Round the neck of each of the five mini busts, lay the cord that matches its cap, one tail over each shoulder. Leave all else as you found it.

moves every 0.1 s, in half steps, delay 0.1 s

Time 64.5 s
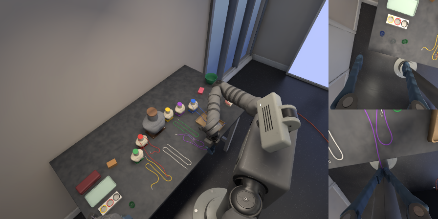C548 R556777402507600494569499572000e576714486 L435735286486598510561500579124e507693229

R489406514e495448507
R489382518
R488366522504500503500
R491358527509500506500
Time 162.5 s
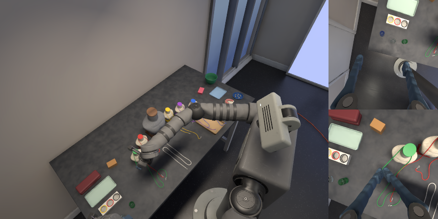C548 R447766371463592510527500596000e530699423 L435735286486598511561500579124e507693229

R585518425e500506490
R583518429
R579518430
R576516432
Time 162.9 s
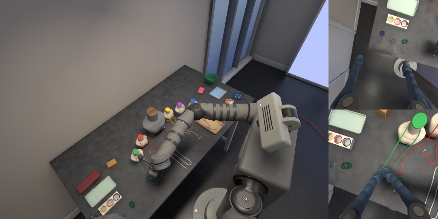C548 R461769359463592510527500596000e530700422 L435735286486598510561500579124e507693229

R572514435
R569514439e497506471
R566514442500500498500e497510471
R562512445497498493500
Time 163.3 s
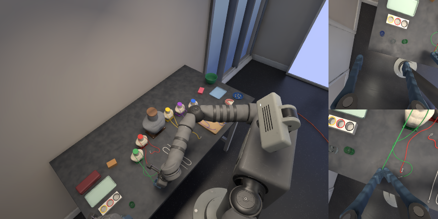C548 R472771349463593510527500596000e529700417 L435735286486598510561500579124e507693229

R557510451494498489500
R550510456491498482500
R545510461487498480500
R540510464488498478500
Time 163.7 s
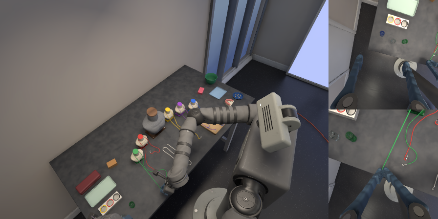C548 R481773341469595507527502596000e529702414 L435735286486598510561500579124e507693229

R536508467488498478500
R534506469488498478500
R533506471489498478500
R531508475491498480500e503524492
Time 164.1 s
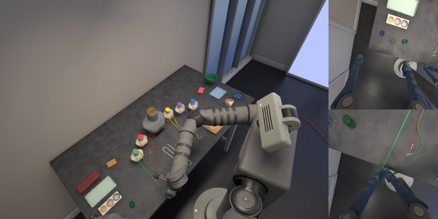C548 R487775335481598500526505596000e529705413 L435735286486598510561500579124e507693229

R523510482492498487500
R507510495496500497500
R490508509503500507500
R481508517506502513500
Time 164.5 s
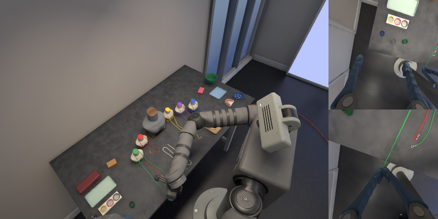C548 R490776333488599496526507596000e530708413 L435735286486598510561500579124e507693229

R476506522509502518500
R476506524509502518500
R476506524509502518500
R476506522510500516500
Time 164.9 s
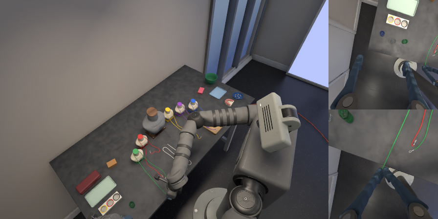C548 R487777336479598501526505596000e530706414 L435735286486598510561500579124e507693229

R476506520510502516500
R476506520510502516500
R481506519508502513500
R486504514506500511500
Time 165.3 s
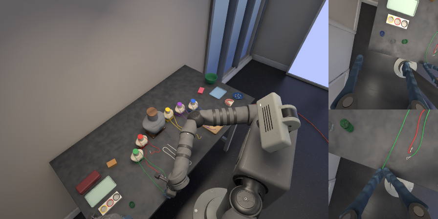C548 R483778340470595506527502596000e529705414 L435735286486598510561500579124e507693229

hold
R498500502
R500500500500500500500
hold
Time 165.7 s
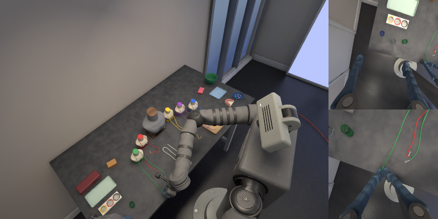C548 R482778341467594508527501596000e529704414 L435735286486598510561500579124e507693229

R500500500
hold
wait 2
R500500500500500500516
hold
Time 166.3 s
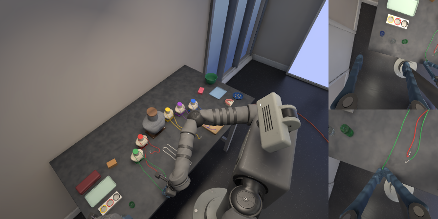C548 R482778341467594508527501596000e529704414 L435735286486598510561500579124e507693229

hold
hold
hold
R500484500498500498500
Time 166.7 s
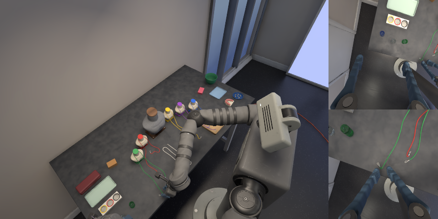C548 R482778341467594508527501596022e529704414 L435735286486598510561500579124e507693229

R500458500497500495540e499484508
R507426507495500493540e499464520
R517400517493500491540e500448535
R535390536493502491540e505438558
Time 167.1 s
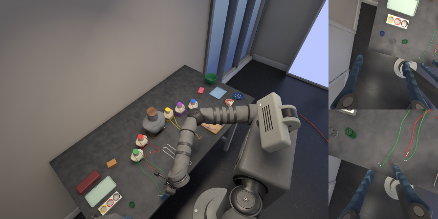C548 R483769342470595506527503596077e529700417 L435735286486598511561500579124e507693229

R556394556491506492540e511442581
R571408575493510495528e520450599
R583418587494514501500e527456608
R588426594497514506500e533454605
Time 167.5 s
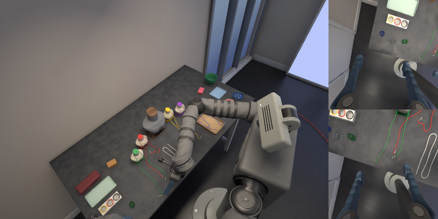C548 R494751354472596502532507595124e532691431 L435735286486598511561500579124e507693229

R591430596500516510500e538450600
R589432596506516513500e540442586
R588434594510518514500e539434569
R577440584512516514500e536432551
